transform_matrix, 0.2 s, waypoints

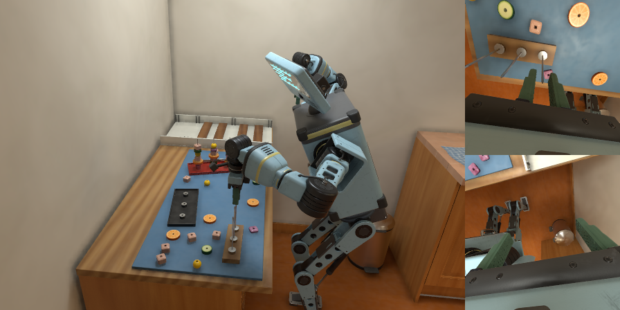R 157 -396 1195, 0 0 -100, 1 -100 0, 110. L 411 398 1054, 0 0 -100, -7 -100 0, 22. Base. Camera 338 1461 1761, 8 -89 -45, -99 -10 2
right matrix: 1.000 0.006 0.002 0.157 0.006 -1.000 -0.001 -0.396 0.002 0.001 -1.000 1.195; gripper: 0.110
left matrix: 0.997 -0.074 0.004 0.411 -0.074 -0.997 0.004 0.398 0.004 -0.004 -1.000 1.054; gripper: 0.022
base: 0.000 0.000 0.000

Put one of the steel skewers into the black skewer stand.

right matrix: 1.000 -0.003 0.001 0.157 -0.003 -1.000 0.001 -0.396 0.001 -0.001 -1.000 1.195
left matrix: 0.996 -0.092 0.005 0.411 -0.092 -0.996 0.004 0.398 0.005 -0.004 -1.000 1.026
